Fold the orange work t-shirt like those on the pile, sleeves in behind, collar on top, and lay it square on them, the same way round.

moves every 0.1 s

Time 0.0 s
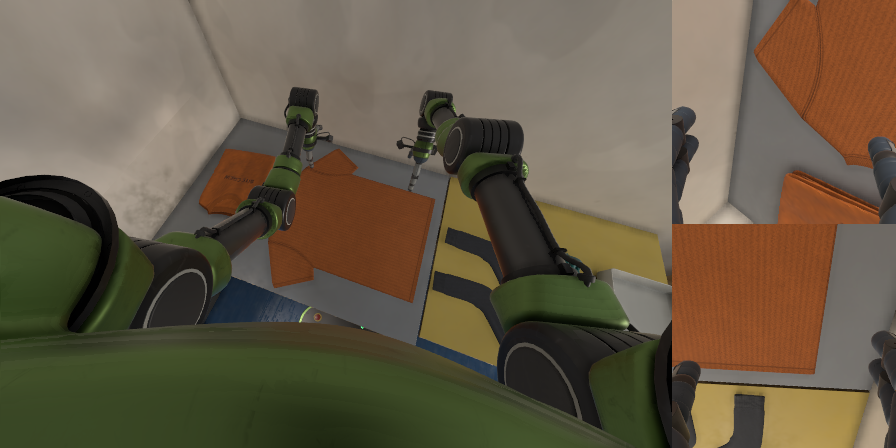C565 R574682384500600499519501598126t500425646i512574647m488574647e569587324 L482682413509588547483548414126t500575645i512426647m488426647e463632317 E511565

R500498496 L500499498
E508500
L500499499 E529499
E559497
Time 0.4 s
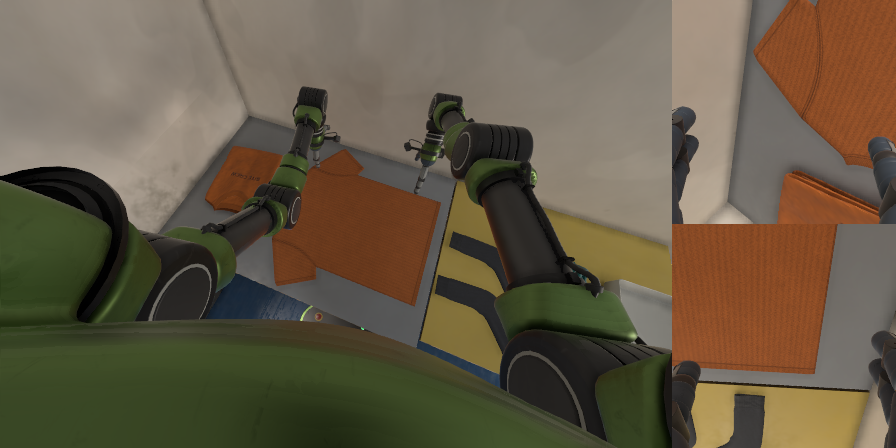C565 R584682379500600499526501597126t500425646i512574647m488574647e575588319 L494682414512588546477548415126t500575645i512426647m488426647e469632319 E515565

E592496
E620495
E640494
E650493
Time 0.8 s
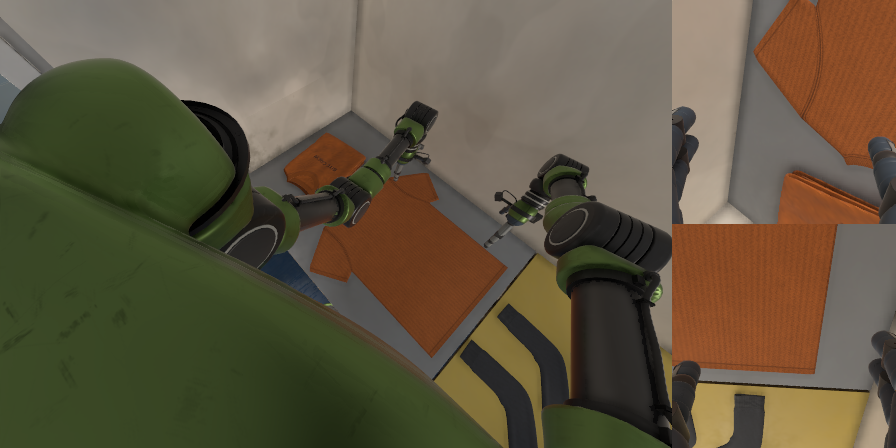C564 R638682331500600499564501577126t500425646i512574647m488574647e604588280 L571682401531588537444548433126t500575645i512426647m488426647e509632325 E540564

E650493
E639494
E618495
E588496
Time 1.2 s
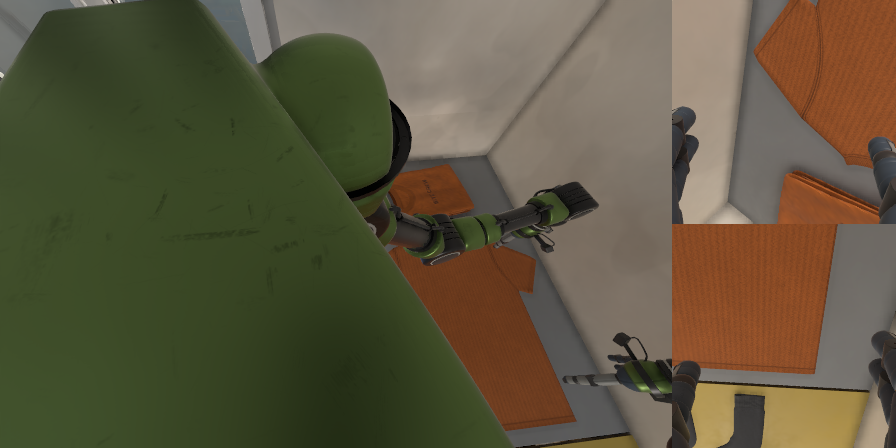C562 R670683234499600500597501525126t500425646i512574647m488574647e613589212 L656683329546588512415548478126t500575645i512426647m488426647e561633305 E575562

E553498
hold
hold
hold
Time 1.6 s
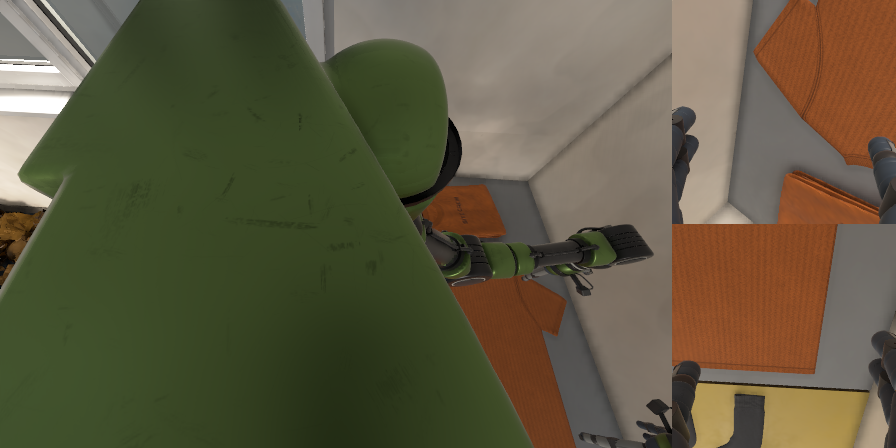C562 R667683203499600500600501507126t500425646i512574647m488574647e607589192 L671683300548588503412548494126t500575645i512426647m488426647e574633293 E586562

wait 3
E499499
E487499
E464497
E433495
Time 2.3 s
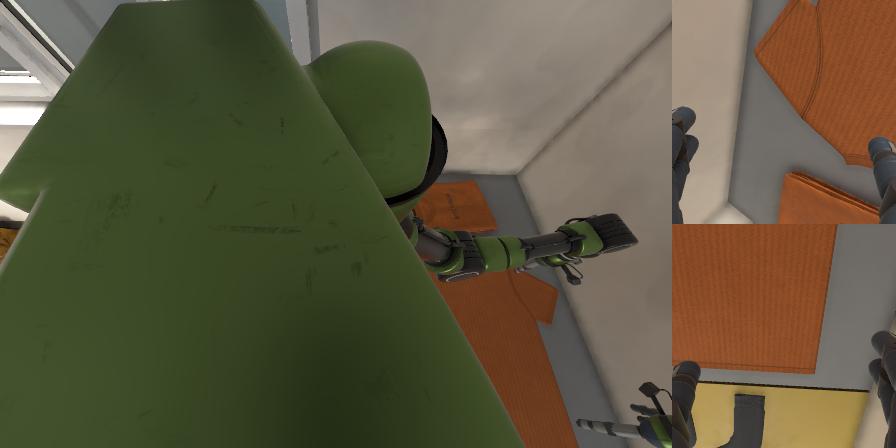C562 R669683217499600500599501515126t500425646i512574647m488574647e610589201 L665683314547588507413548486126t500575645i512426647m488426647e568633298 E581562

E401492
E375490
E357489
E348488
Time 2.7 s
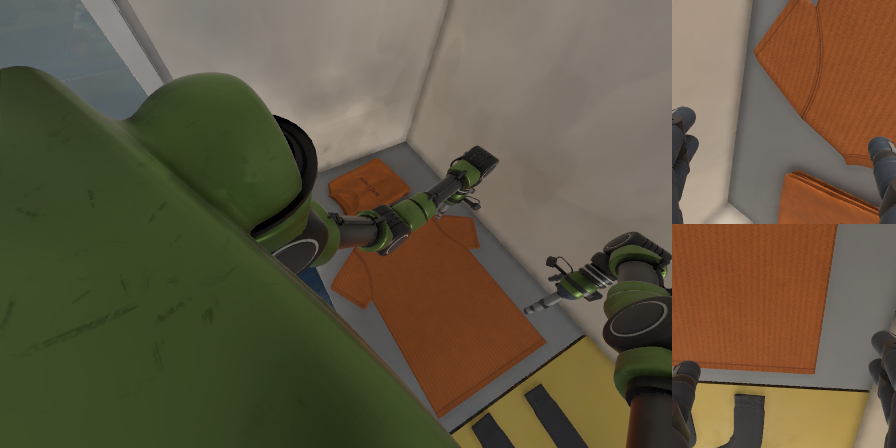C560 R659684292500600500582501557126t500425646i512574647m488574647e613590251 L612684376539588527428548449126t500575645i512426647m488426647e532634320 E555560

E349489
E360489
E381491
E410493
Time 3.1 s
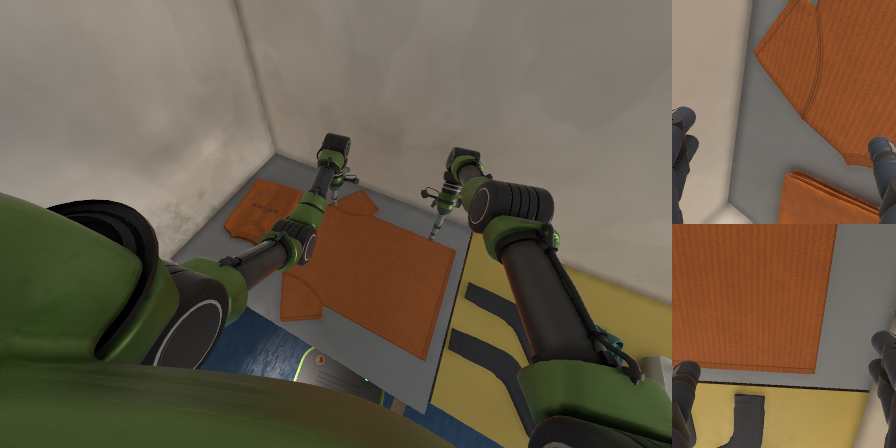C557 R587685375500600499528501596126t500425646i512574647m488574647e576590315 L498684412513588546476548416126t500575645i512426647m488426647e471635318 E516557

E445496
hold
hold
hold
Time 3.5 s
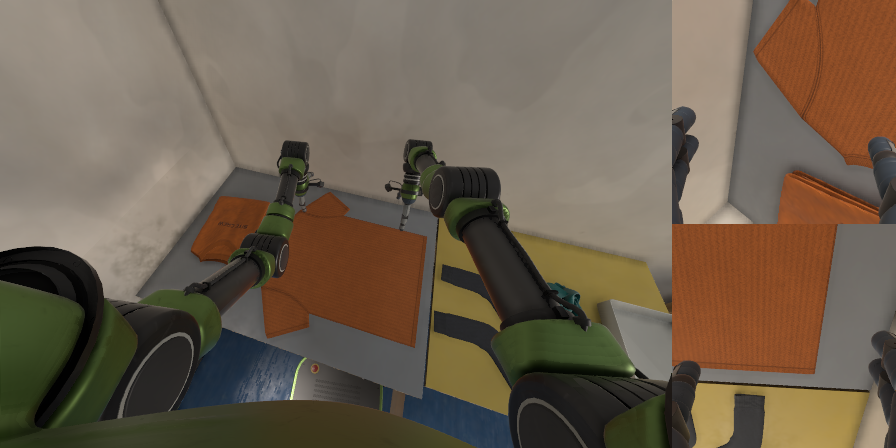C556 R567685385500600499515501599126t500425646i512574647m488574647e564591324 L473685410507588547487548413126t500575645i512426647m488426647e459635313 E508556

hold
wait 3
B495501498
B485504494
B472508490
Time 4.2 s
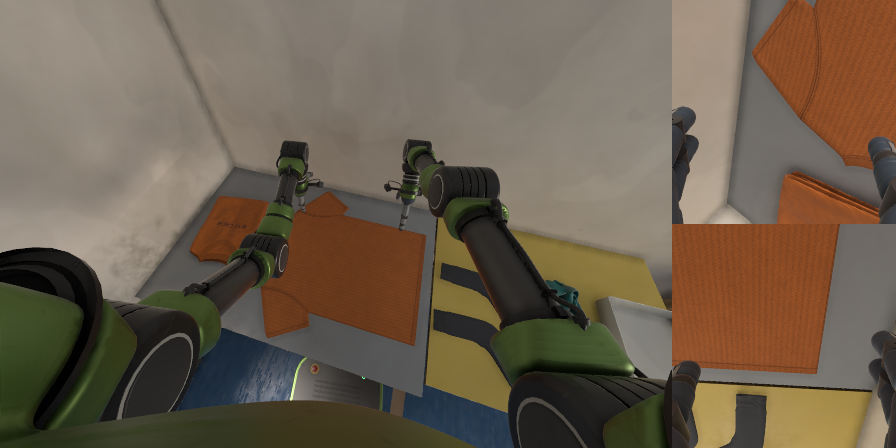C556 R566686384500600499514501599126t500425646i512574647m488574647e563590322 L473685408507588547487547413126t500575645i512426647m488426647e458635310 E508556

B461512486
B451514482
B445516479
B441517478
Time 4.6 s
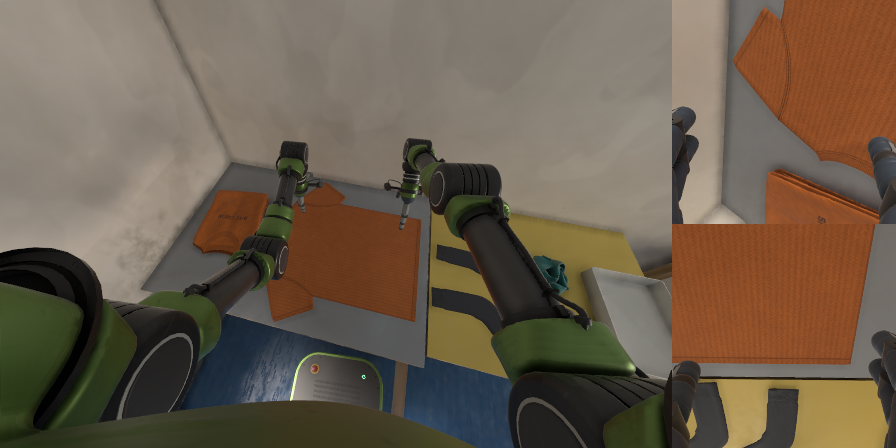C556 R566684385500600500514500599126t500425646i512574647m488574647e564589324 L473684408507588547487548413126t500575645i512426647m488426647e459636311 E508556

B441518478
B443517478
B449516480
B456513483
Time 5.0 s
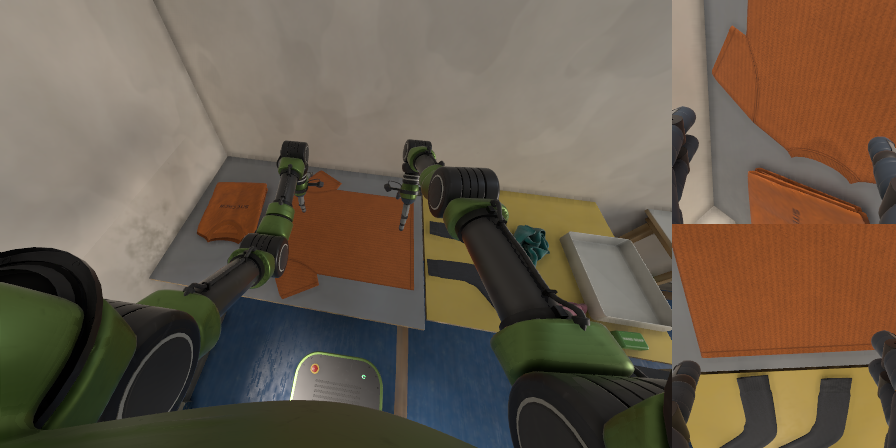C556 R566685385500600499514501599126t500425646i512574647m488574647e564591323 L473684410507588547487548413126t500575645i512426647m488426647e459635312 E508556

B465510487
B476506491
B488503495
hold
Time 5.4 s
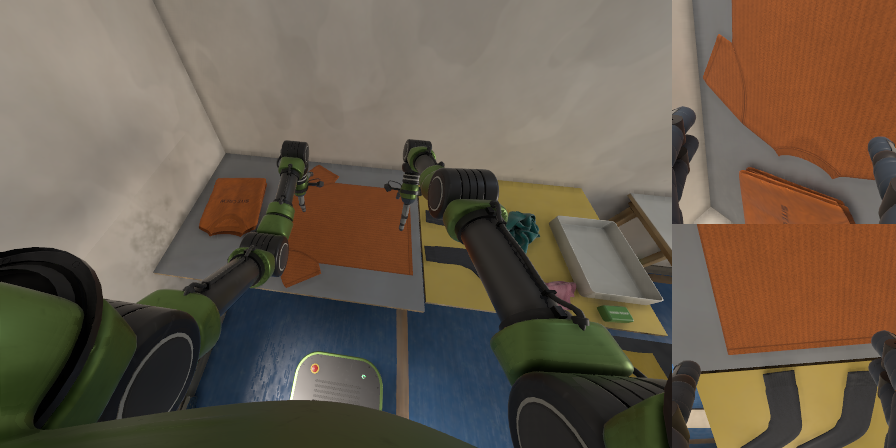C556 R566684386500600500514500599126t500425646i512574647m488574647e565592327 L473684411507588548488548413126t500575645i512426647m488426647e460635316 E508556

hold
hold
hold
hold
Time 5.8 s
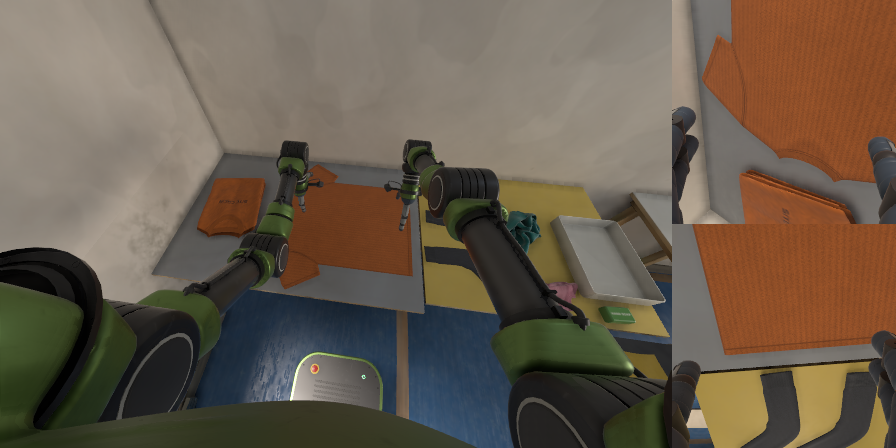C556 R566685384500600499514501599126t500425646i512574647m488574647e564591323 L473685409507588547487547413126t500575645i512426647m488426647e459635311 E508556

hold
hold
hold
hold
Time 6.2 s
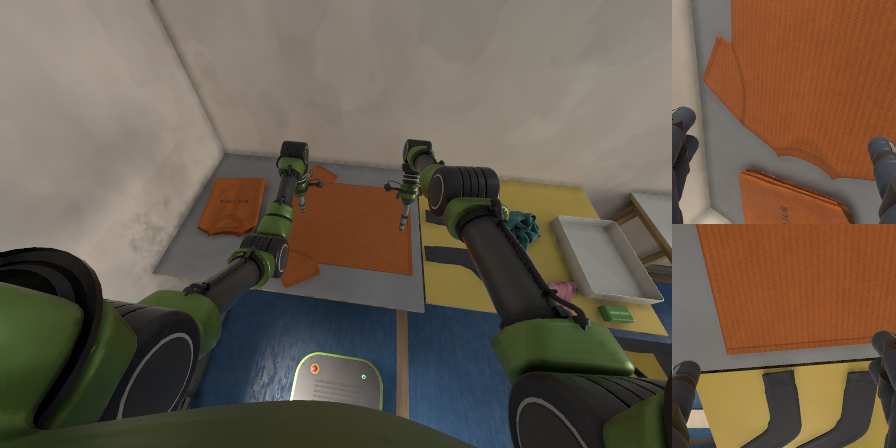C556 R566685385500600500514500599126t500425646i512574647m488574647e564591325 L473684410507588547488548413126t500575645i512426647m488426647e459635313 E508556

hold
hold
R500498496 L499499498
R501499496501501499500t500501500i500499500m500499500 L498499497501498500500t500499500i500501500m500501500
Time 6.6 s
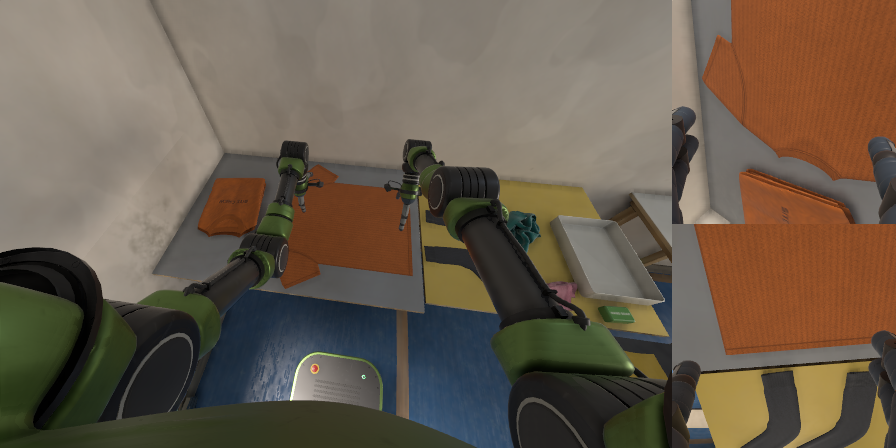C556 R566685385500600499514501599126t500425646i512574647m488574647e564591324 L473685409507588547487548413126t500575645i512426647m488426647e459635312 E508556

R503501497502503498500 L497500498501497500500
R504502499502505497500 L496501498502495500500
R506504501503506496500t500505502i500496501m500496501 L494502498502493500500t500495502i500504501m500504501
R508506502504508495500t500502500i500498500m500498500 L493503497502491500500t500498500i500501500m500501500
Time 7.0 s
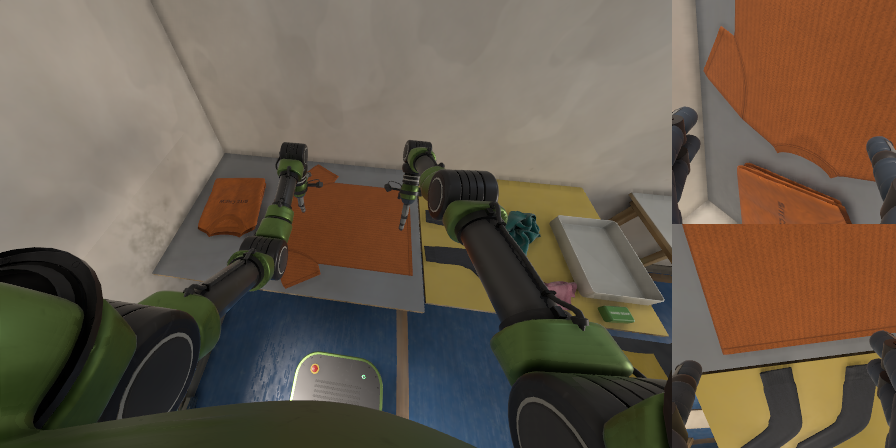C556 R568686386503600501519498598126t500427646i512572647m488572647e564593324 L471685409504587549493549413126t500573646i512428647m488428647e459636311 E508556

R510506503505509494500t500508503i500494502m500494502 L491503497503489500500t500494502i500505502m500505502
R511507504505511494500t500500499i500499499m500499499e503522491 L489503496504487500500t500499499i500502500m500502500
R513508504506513493500t500504501i500496501m500496501e503524492 L487504495505485500500t500495501i500505501m500505501
R515510503507515492500t500514503i500489503m500489503e503525492 L485505493505483499500t500485504i500512503m500512503
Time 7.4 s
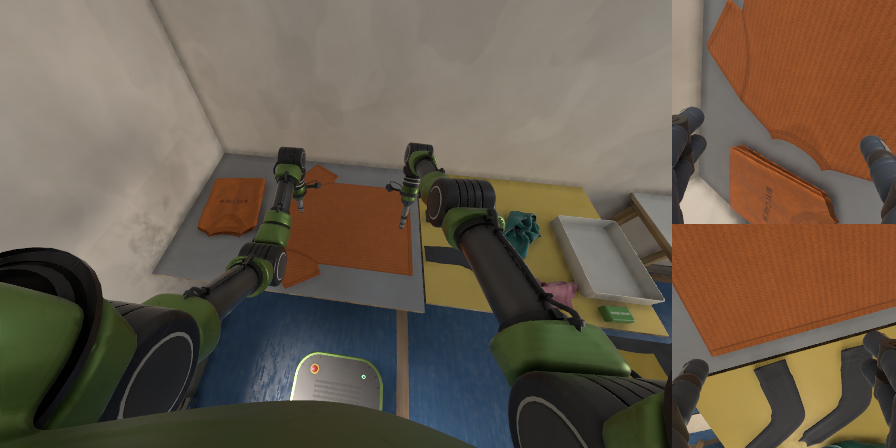C556 R572690389512599506532490594119t500431647i512568648m488568648e565598322 L467687408496585553506553415119t500569647i512432648m488432648e458639308 E508556

R516509503507517491500t500500499i500501500m500501500e503525488 L484505492505482499500t500500499i500499499m500499499
R516510502508518491500t500506501i500495501m500495501e503529488 L483506490505481499500t500493501i500504501m500504501
R516509501508519492500t500493496i500504497m500504497e503528487 L483505489505480499500t500506497i500496498m500496498
R516508500508519493500t500498498i500501498m500501498 L483505488505479498500t500502498i500500498m500500498
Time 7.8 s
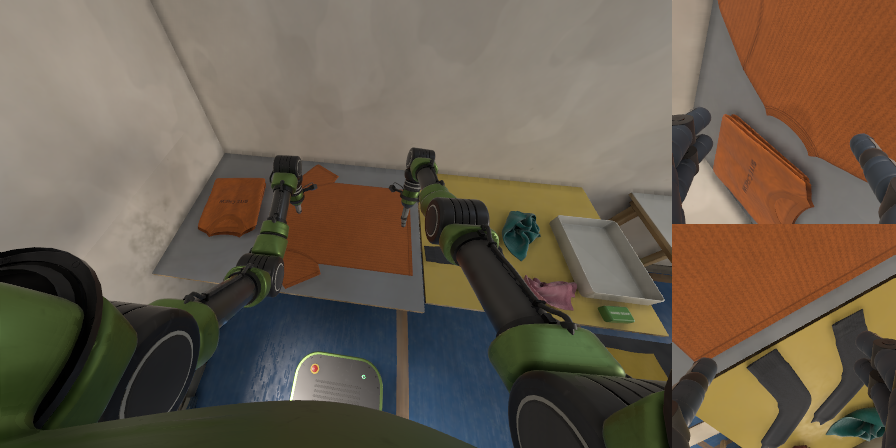C556 R578694392525596511550477583108t500437648i512563649m488563649e566608318 L461689406484581556526558423109t500562648i512436649m488436649e456643302 E508556

R516508498508520493500t500498498i500501498m500501498 L484505487504479497500t500502498
R515507497508520493500t500503499i500498499m500498499 L485504486504479497500t500498499i500502499m500502499
R514507496508520494500i500496499m500496499 L485504485504479497500t500497499i500504499m500504499
R513506495507520494500t500506501i500495501m500495501 L485504484504479497500t500493501i500506501m500506501
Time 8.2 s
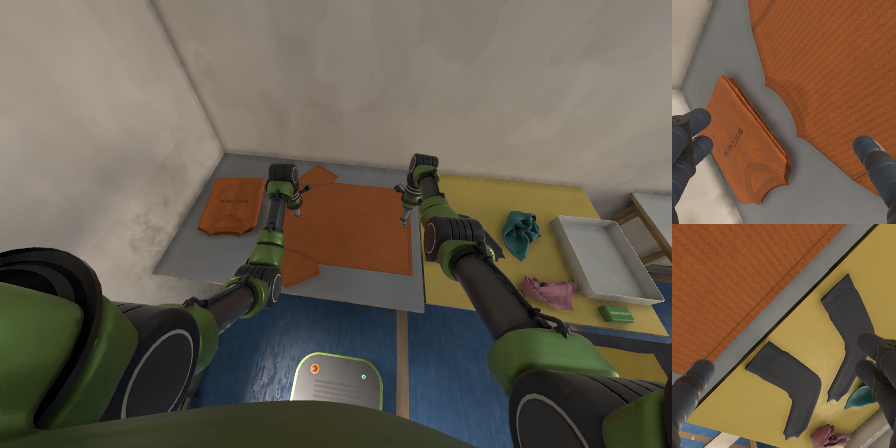C556 R584697392536593513567465565107t500437646i512562647m488562647e567617312 L455691401472579554548560436107t500562646i512438647m488438647e454647297 E508556

R513505493507521495500t500519502i500486502m500486502 L486505482504479496500t500480502i500515502m500515502
R512505492507521495500t500504500i500495500m500495500 L487505481504479496500t500497500i500501500m500501500
R511505491507521496500t500500499i500499499m500499499 L487504481504480496500t500494500i500506500m500506500
R510504490507521497500t500508499i500493499m500493499 L488504480503480495500t500504498i500499498m500499498
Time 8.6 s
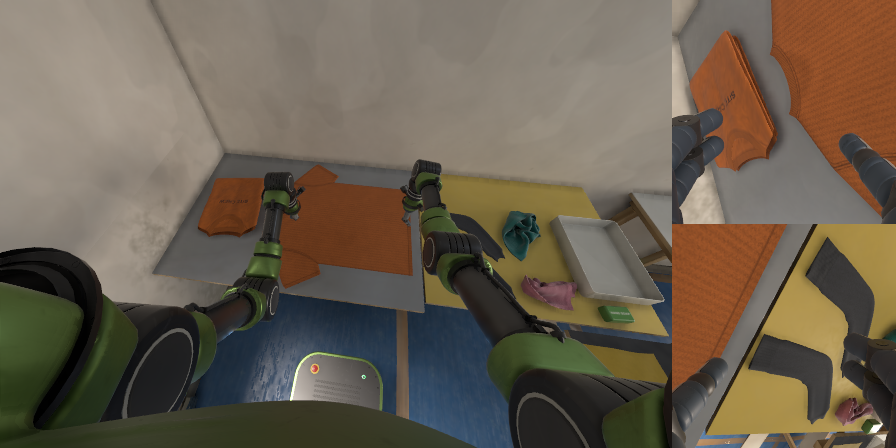C556 R589699390545589509579456542091t500446646i512554647m488554647e568624307 L450693395462578549566560454090t500553647i512445648m488445648e453651290 E508556

R509504488507521498500t500502500i500499500m500499500 L489504479503479495500t500496500i500503500m500503500
R507504487507521498500t500512499i500490500m500490500 L490504479503479495500t500485499i500511500m500511500
R506503487507521498500t500496499i500501499m500501499 L491504478503479494500t500498500i500502500m500502500
R506503486507521499500t500498499i500500499m500500499 L492504477503480494500t500491499i500509500m500509500
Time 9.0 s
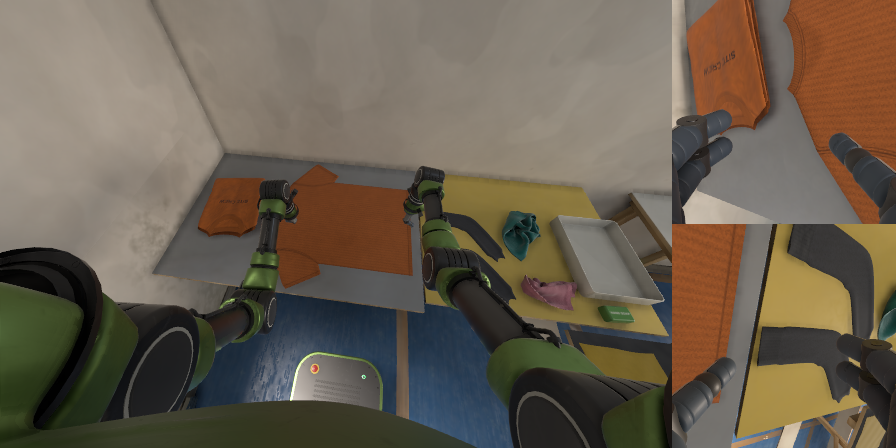C556 R591701386548587505585452519077t500454646i512548647m488548647e568632301 L446694388456579542578557473075t500544646i512452647m488452647e452654283 E508556

R505503485507521500500i500502500m500502500 L493504477502480493500t500507499i500498499m500498499
R504503484507521500500t500501500i500499500m500499500 L494504476502480493500t500504499i500500499m500500499
R502502484507522501500t500506500i500495500m500495500 L495503476502479493500t500505500
R501501484507522502500t500504500i500497500m500497500 L497503476502480493500t500499500
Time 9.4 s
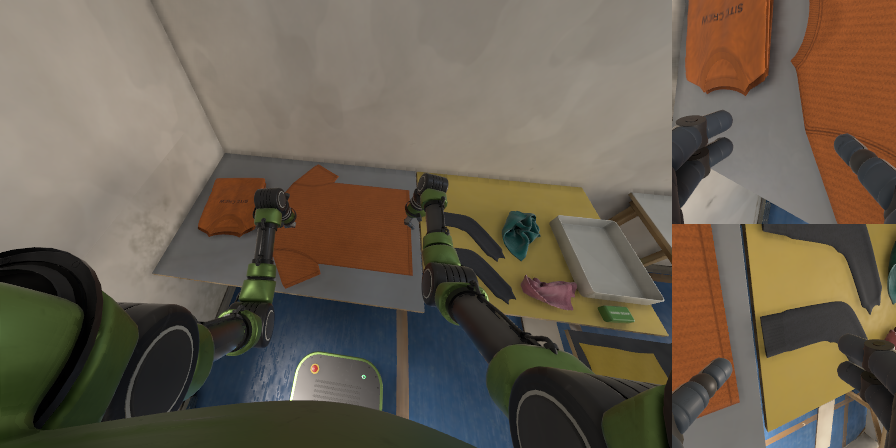C556 R593702381549587498586451487079t500452645i512548646m488548646e568638293 L443696379453583531587549499078t500548645i512453646m488453646e451656276 E508556

R500501483507521503500t500508500i500494500m500494500 L498503476502480492500t500493500i500504500m500504500
R499501483506521503500t500517498i500487499m500487499 L498503476502480492500t500497500
R498500482506521503500t500504500i500497500m500497500 L499503475501480491500t500493500i500507500m500507500
R497499482506521504500t500497500i500499500m500499500 L501502475501480491500t500484498i500514499m500514499
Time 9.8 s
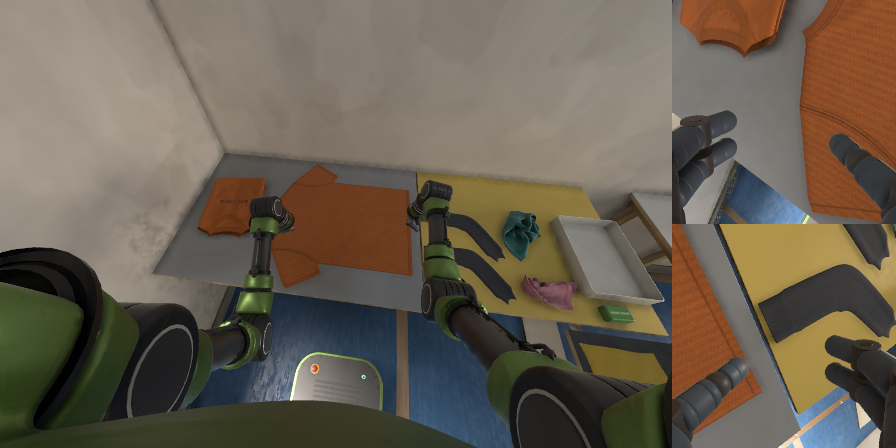C556 R593703375544589493581457461057t500465645i512539646m488539646e568644286 L443698370455587521589540523069t500543645i512457646m488457646e450658269 E508556

R496499482507521505500 L502502476501480491500t500496500i500503500m500503500
R495499483507520505500t500499500i500498500m500498500 L503502476501480490500t500492499i500507500m500507500
R494498483507520506500 L504501477501481490500t500506501i500497501m500497501
R493497483507520506500t500504500i500496500m500496500 L505500477501481490500t500503500i500500501m500500501
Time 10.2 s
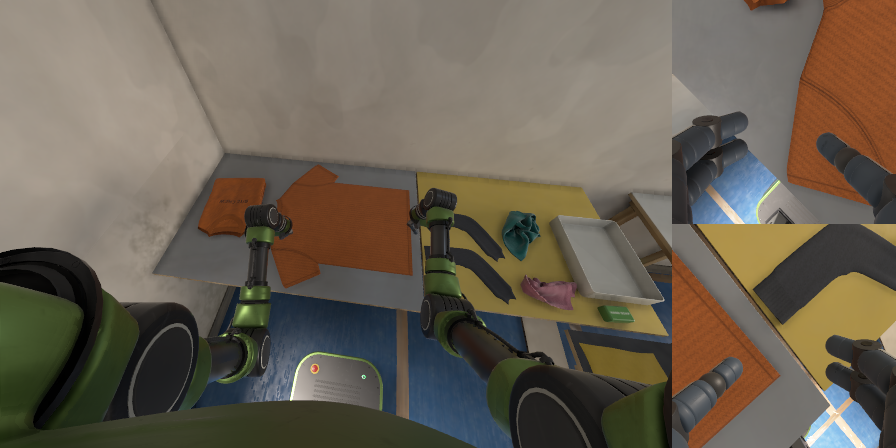C556 R591702369536593490570466437062t500460645i512539646m488539646e567649278 L444698362463592512584529546053t500534645i512465646m488465646e450659262 E508556

R492496482506520507500t500508500i500494500m500494500 L506499477501481489500i500499500m500499500
R491496482506520508500t500503500i500497500m500497500 L507498477501481489500t500499500
R490495483507520508500t500506500i500495500m500495500 L509498478501481488500t500493499i500505499m500505499
R490493484507519509500t500514497i500488498m500488498 L510498479500482488500t500497500i500503500m500503500
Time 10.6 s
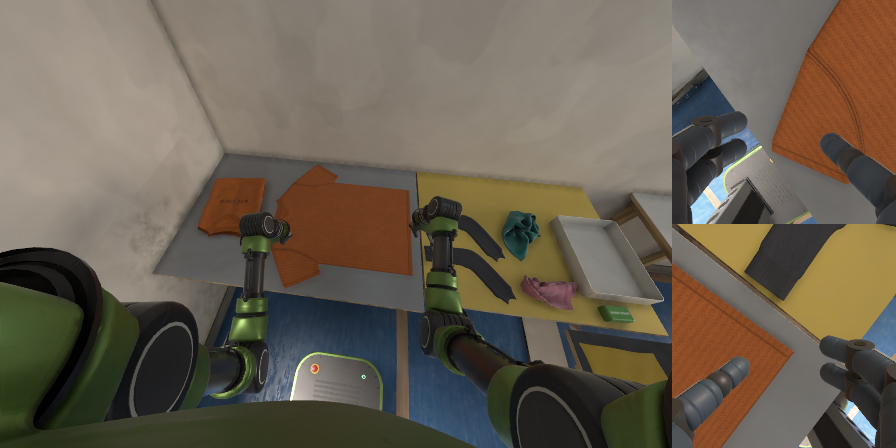C556 R587701363524597490554478419052t500465645i512535646m488535646e566653269 L447698353474596505574517565054t500536645i512465646m488465646e450660255 E508556

R489492485507518509500t500504500i500497500m500497500 L510497480500483489500t500494500i500506500m500506500
R489492486506517509500t500510498i500492499m500492499 L509496481500484489500t500485497i500512498m500512498
R490493487505515508500t500495502i500503501m500503501 L509495484501485490500t500497500i500503500m500503500
R491492489505513507500t500496501i500502501m500502501 L508496486500487491500t500494499i500505499m500505499
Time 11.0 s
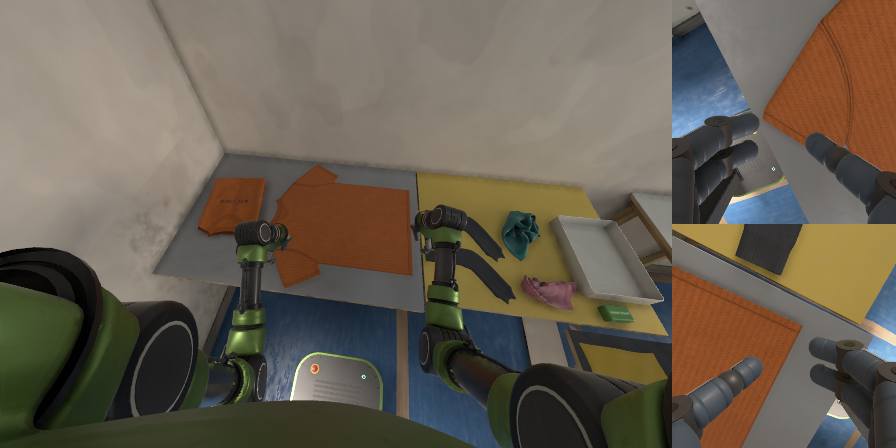C556 R584699358513599494538489408035t500475644i512527646m488527646e565656261 L450697347486599501562508578035t500525644i512473645m488473645e450660248 E508556

R492492490504511507500i500503501m500503501 L507496488500489492500t500506502i500497501m500497501
R493493492504509506500i500500501m500500501 L506496490500491493500
R494494493503507505500 L505496492500493494500
R495495494503506504500i500499500m500499500 L505497494500494495500
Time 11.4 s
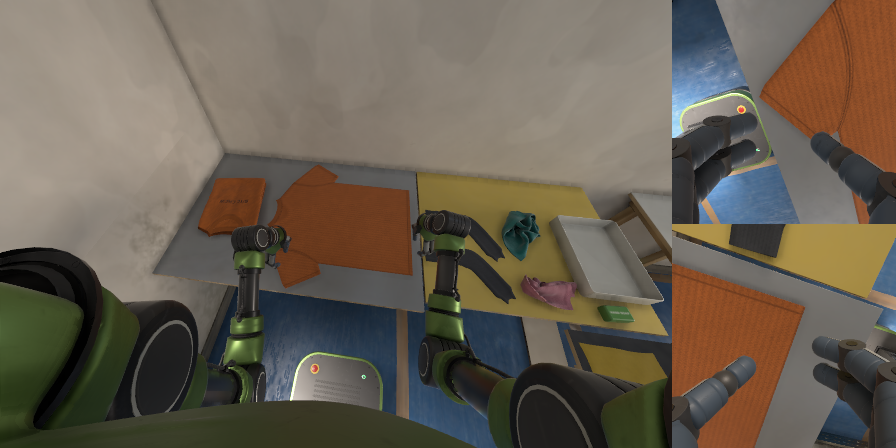C556 R580696355503600499525498403043t500470645i512530647m488530647e564657256 L453696343497600500550502586042t500530645i512471646m488471646e450660244 E508556

R497496496502504503500 L503498496
R498498497 L502499497500497498500
R499499498500501501500 L501499497
hold
